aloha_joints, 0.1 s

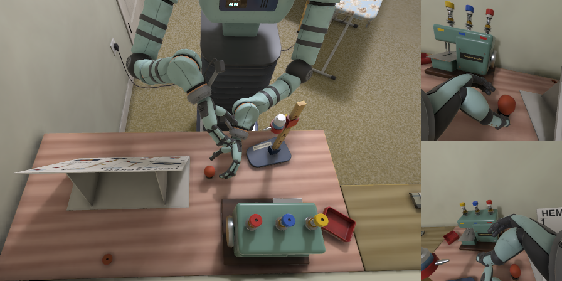R joints 38 31 -20 118 58 -82 104, 531 -63 236, 15 78 -61, 98 -21 -2, 45, tips 13 10 105, 20 68 105, 6 68 105. L joints 35 1 -41 80 -6 -53 126, 559 -94 49, 38 -72 -57, -88 -47 0, 57, tips 13 -3 105, 20 -72 105, 5 -73 106. Torso joints 237. Base. Camera 829 -129 757, -46 1 -89, 0 100 1
[0.612, 0.025, -0.707, 1.390, -0.107, -0.933, 2.205, 0.71, 0.013, -0.003, 0.105, 0.020, -0.072, 0.105, 0.005, -0.073, 0.106, 0.668, 0.533, -0.349, 2.061, 1.014, -1.430, 1.811, 0.56, 0.013, 0.010, 0.105, 0.020, 0.068, 0.105, 0.006, 0.068, 0.105, 0.237, 0.000, 0.000, 0.000]

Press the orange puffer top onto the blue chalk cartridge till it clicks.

[0.653, -0.021, -0.707, 1.293, -0.164, -0.894, 2.251, 0.62, 0.013, -0.006, 0.105, 0.020, -0.067, 0.105, 0.005, -0.068, 0.106, 0.667, 0.532, -0.349, 2.060, 1.013, -1.429, 1.810, 0.57, 0.013, 0.010, 0.105, 0.020, 0.068, 0.105, 0.006, 0.069, 0.105, 0.238, 0.000, 0.000, 0.000]
